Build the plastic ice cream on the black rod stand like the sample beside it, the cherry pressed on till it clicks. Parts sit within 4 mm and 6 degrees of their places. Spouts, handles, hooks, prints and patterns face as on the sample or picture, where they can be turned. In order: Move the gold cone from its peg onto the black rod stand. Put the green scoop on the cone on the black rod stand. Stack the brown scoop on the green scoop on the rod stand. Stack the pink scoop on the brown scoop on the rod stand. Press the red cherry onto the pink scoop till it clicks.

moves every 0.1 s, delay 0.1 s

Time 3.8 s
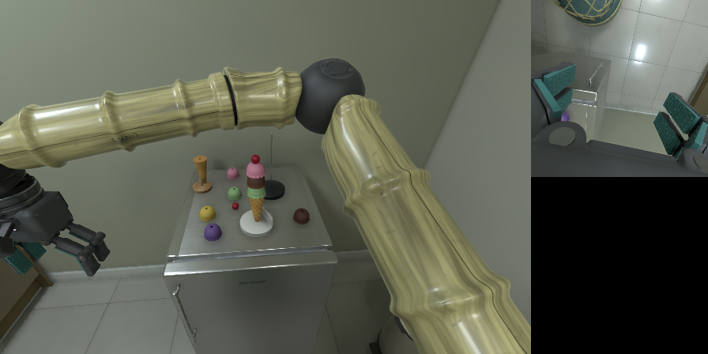C535 R406595313499600500400499502112e522530344

hold
B502500504
B508500514
B516500529
R498501501 B523501543
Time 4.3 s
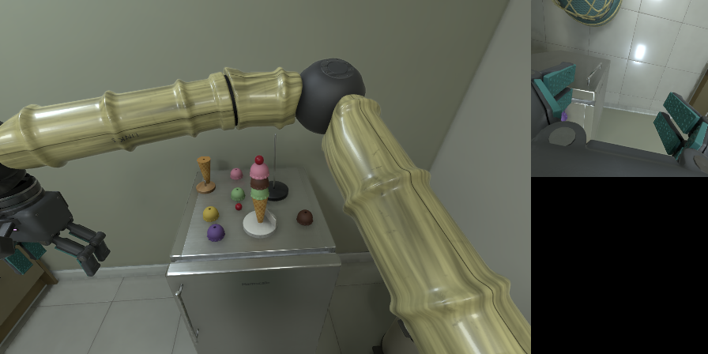C534 R406595313499600500400499502112e523530344

B530501555
B535502563
B539502570
B541503574
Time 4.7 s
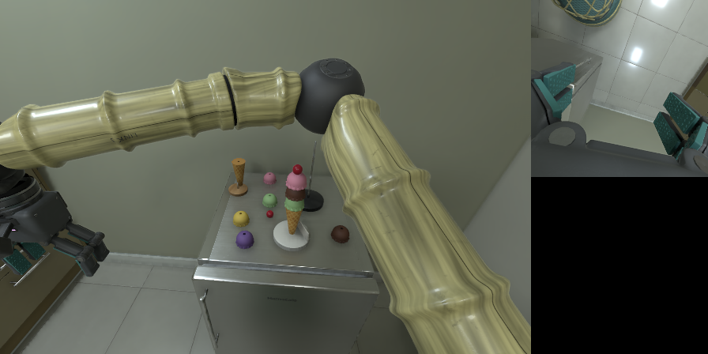C535 R406595312499600500400499502112e522530344

B541503575
B540503572
B537502565
B532502557
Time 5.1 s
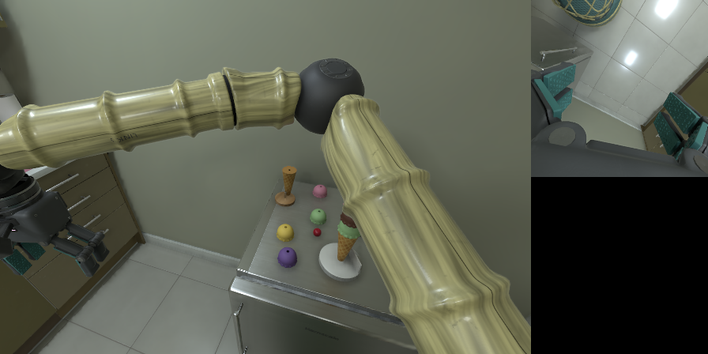C535 R406595312500600500400500502112e522530344

B526502547
B519501534
B512501519
R502499499
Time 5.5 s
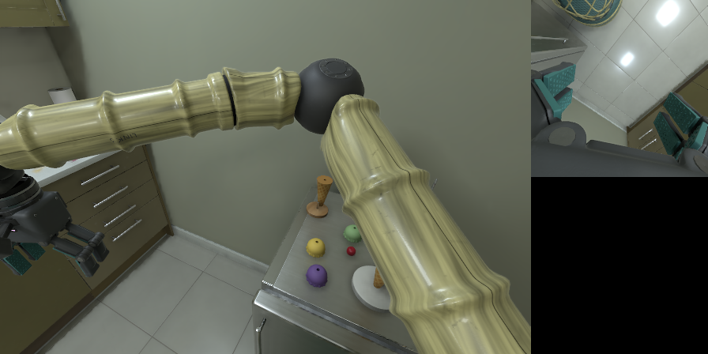C535 R406595312500600500400500502112e523530343

R502499500
hold
hold
hold
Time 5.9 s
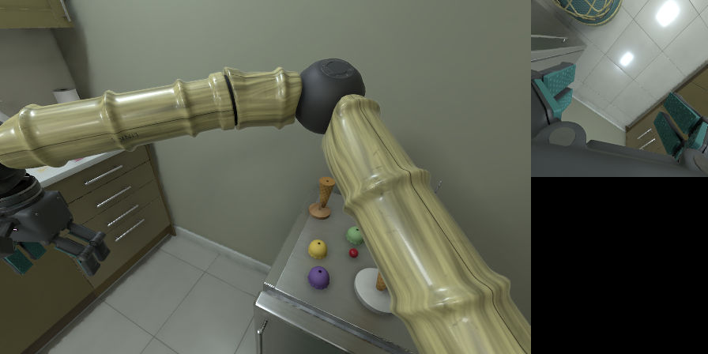C535 R406595313499600500400499502112e522530344

R509501506501500500468
R520503513502500500500
R531505522504500500500
R539506527505499500500
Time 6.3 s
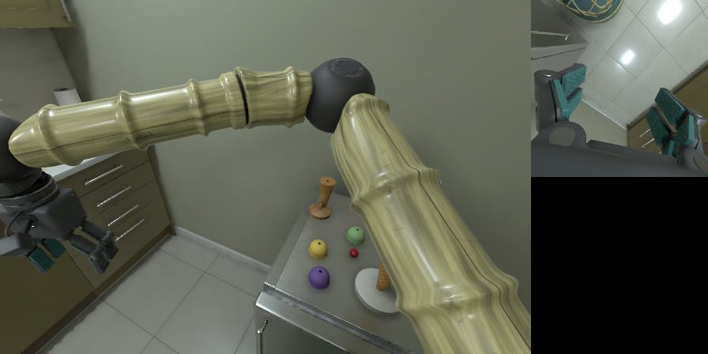C535 R412596317499600502400499502081e526530345

R543506530505499500500
R544506530505500499500
R544507531506500499500
R543506530506500499500
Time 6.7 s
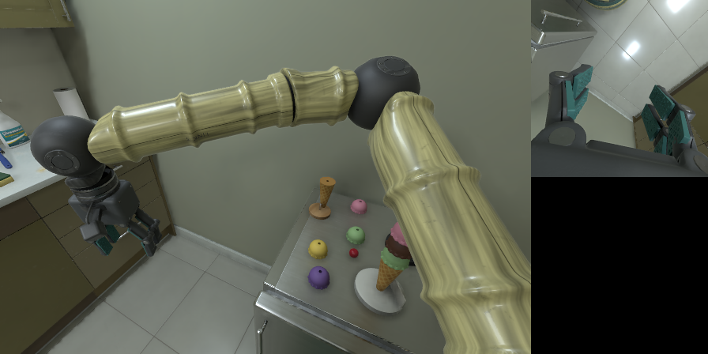C535 R432599331499599511400499501080e550530348

R543506530506500499500
R543506531506500500500
R543507531505500500500
R544507530505500499500
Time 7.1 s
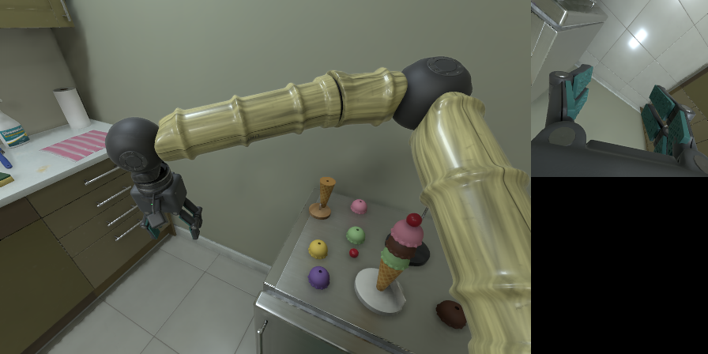C535 R451602345499598519400499501080e569531347

R544506531506500499500
R543505530506500499500e543507493
R543505530506500499500
R544507531506500499500
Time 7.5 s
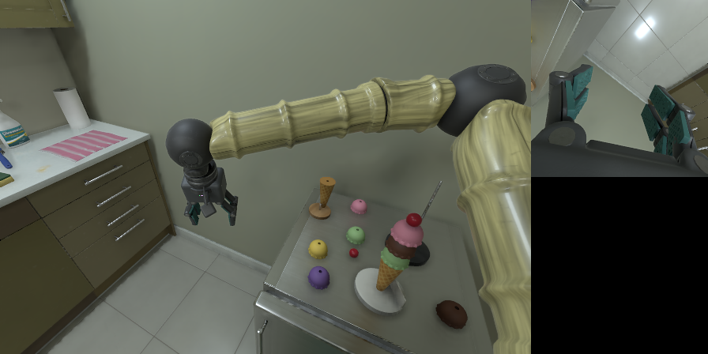C535 R467605356500596526400499501080e584532345

R543506531506500500500
R543506530505500500500
R543505530505500499500e540511487
R544506531506500499500
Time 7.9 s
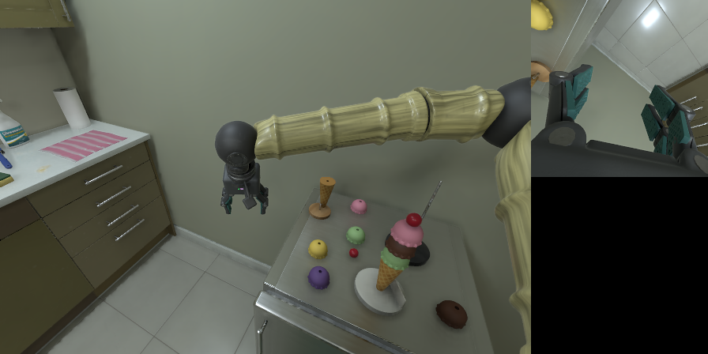C535 R488608371500594535400500500080e607537339

R543506531506500500500
R543506530506500500500
R543507530506500499500e534513483
R543507530506500499500e533515483
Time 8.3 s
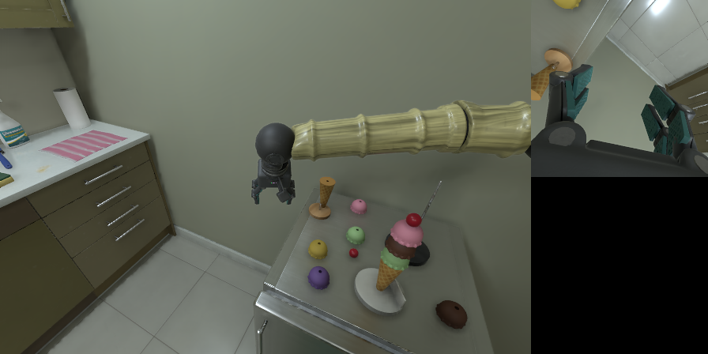C535 R505610383500591542400500500080e619541333

R543508530506501500500e532515482
R543507530506501500500e530513482
R543508530506500500500e527514482
R543509530506500500500e527514481
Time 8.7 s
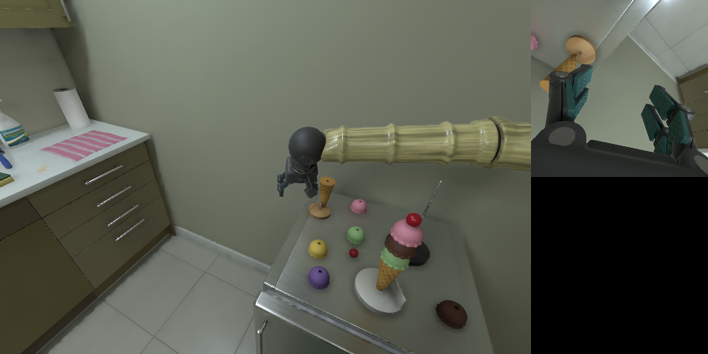C535 R523614396500587549400500500080e633547326

R543511530506500500500e525516482
R542511530506500500500e523516483
R540511528506500499500e521516484
R538511526506500499500
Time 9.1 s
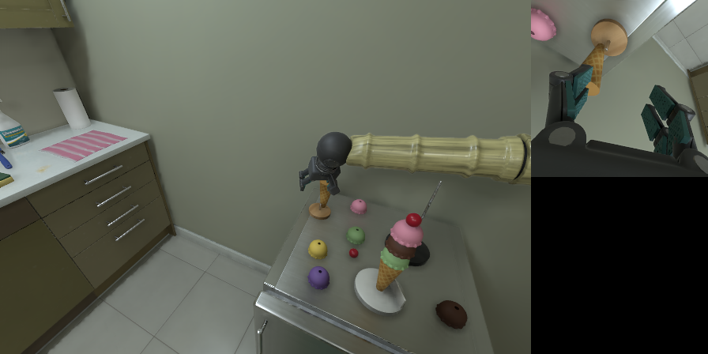C535 R542618409500583556400500500080e644554318

R530510520505500500500
R520507513504500500500
R510503507
hold
